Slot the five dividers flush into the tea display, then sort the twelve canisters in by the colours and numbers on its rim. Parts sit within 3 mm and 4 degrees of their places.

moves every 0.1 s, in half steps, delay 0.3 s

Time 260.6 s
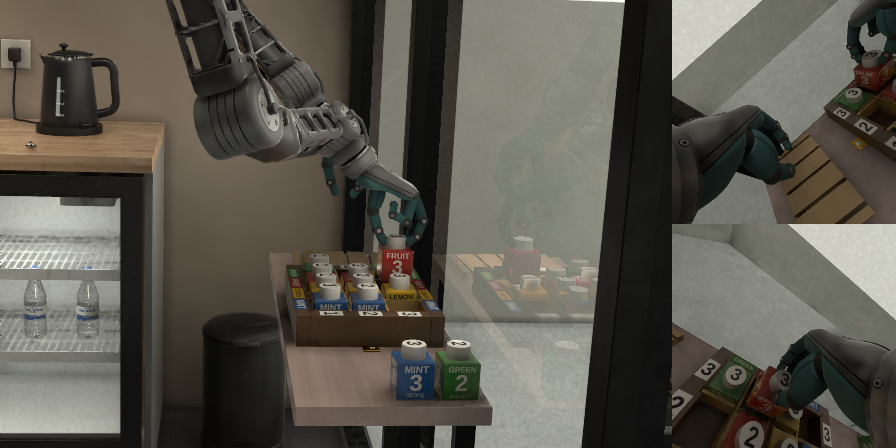C512 R530607719508600499600492505027t514526624i524567626m506569625r489543556e466546635 L509599784500600500401500511020t515471624i524436625m506436625r490460566e431501843

R500520503
R498526501
R500532500
R500538500e505500507
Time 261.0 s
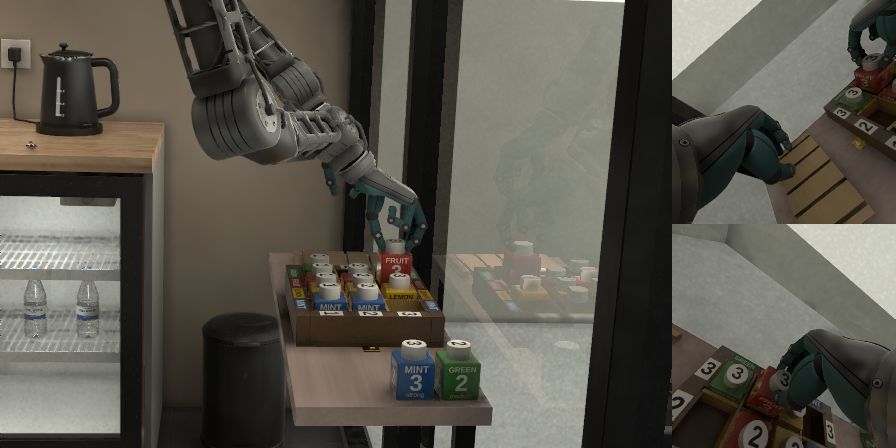C512 R530609719509600499600491503027t514526624i524567626m506569625r489543556e465546636 L509599784500600500401500511020t515471624i524436625m506436625r490460566e431501843

R500538500
R500526500
R500516500t501509498i500495499m500495499
Rt500503500i500498500m500498500
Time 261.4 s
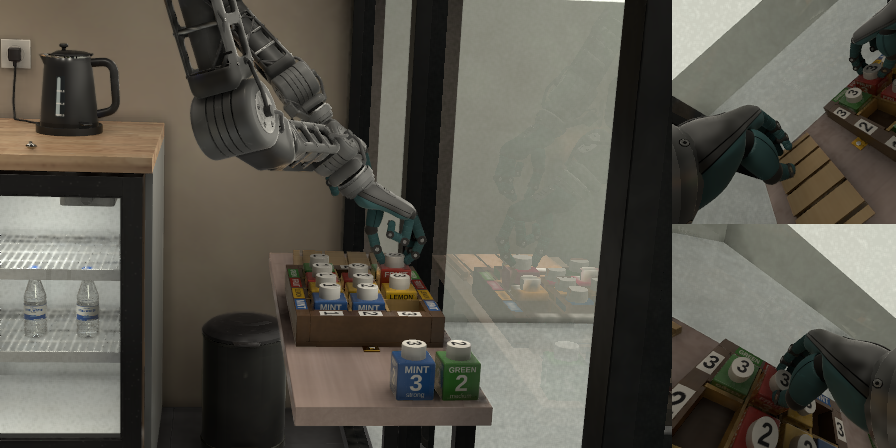C512 R530616719509600499600491503027t514526624i524567626m506569625r489543556e465547638 L509599784500600500401500511020t515471624i524436625m506436625r490460566e431501843

Rt500499500i500501500m500501500
Rt500497500i499503500m500503500
Rt500496500i500505500m500505500
Ri500504500
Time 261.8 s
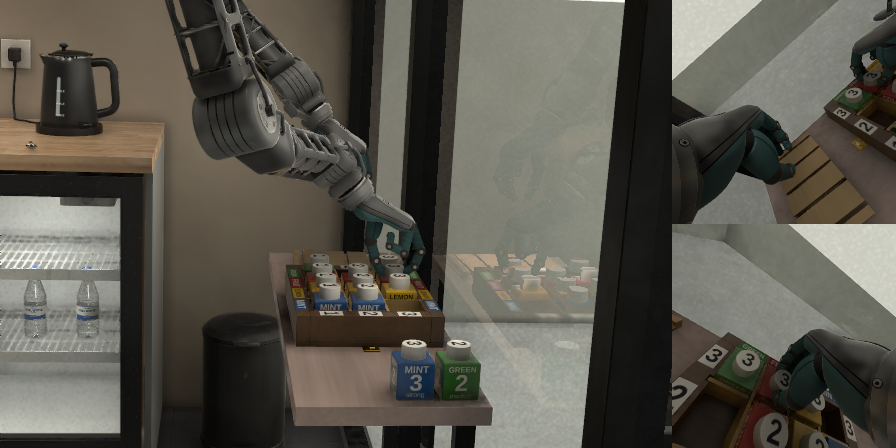C512 R530620720509600500600491503028t514525624i524567626m506569626r489543556e465547639 L509599784500600500401500511020t515471624i524436625m506436625r490460566e431501843

R500500500i500503500m500502500r500499502
R500496500t501499500r500499505
R500482500m500499500r501498507
R499466498r501498506
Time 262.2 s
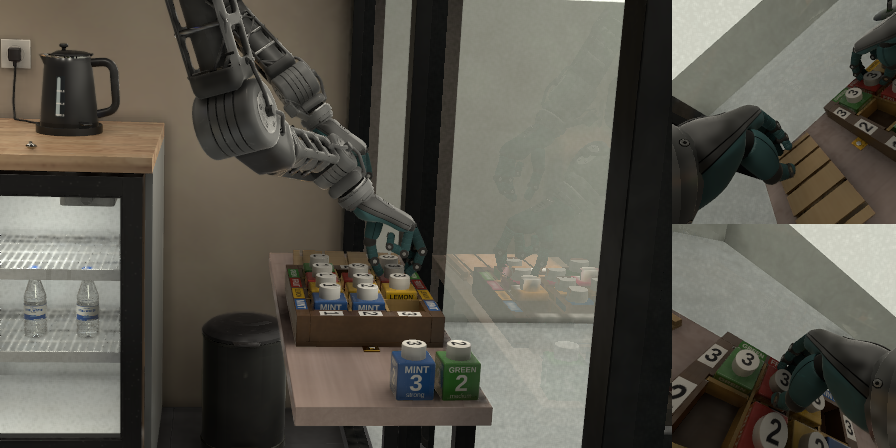C512 R530620719509600499600491503035t514522624i524572626m506573626r489543556e465547639 L509599784500600500401500511020t515471624i524436625m506436625r490460566e431501843

R500456490r500499505
R501460473t500497500i500502499m500503499r500500503
R501474438500498500500m500503499
R500490412i500502500r500500501e492484415
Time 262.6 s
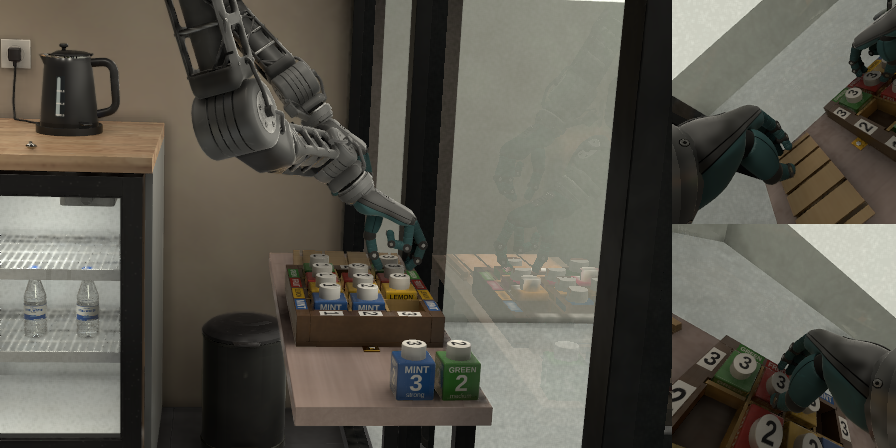C512 R530617719509600500600491503038t515521624i524573626m506573626r490540563e465547637 L509599784500600500401500511020t515471624i524436625m506436625r490460566e431501843

R500498395e491476406
R502498394500498500500e486472407
R502500394e483466409
R501502392500498500500e484460414
